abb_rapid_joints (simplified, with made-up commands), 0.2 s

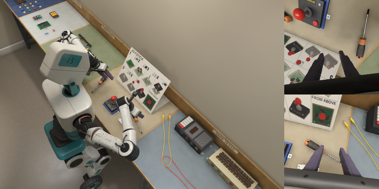R joints 141 63 -121 139 -91 75 62, 403 -236 132, 47 1 -88, 18 -98 8, 50. L joints 107 51 -81 139 -91 88 -58, 381 139 139, 43 -14 -89, -47 81 -35, 48. Torso joints 288. Base. Camera -99 -915 1483, 36 48 -80, 83 -55 5
T_ROB_R: MoveAbsJ [141.5,63.4,-121.2,139.0,-90.6,75.1,61.6], v10, fine, tool0;
T_ROB_R: g_MoveTo 49.7;
T_ROB_L: MoveAbsJ [107.2,51.3,-80.8,138.6,-91.5,87.9,-57.9], v10, fine, tool0;
T_ROB_L: g_MoveTo 48.3;
Set_torso [287.9];
Set_base [0.0,0.0,0.0];

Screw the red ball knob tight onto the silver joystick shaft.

T_ROB_R: MoveAbsJ [141.5,63.4,-121.2,139.0,-90.6,75.2,61.7], v10, fine, tool0;
T_ROB_L: MoveAbsJ [106.5,51.6,-81.3,139.8,-93.6,87.6,-54.3], v30, fine, tool0;
Set_base [0.0,-0.1,0.0];
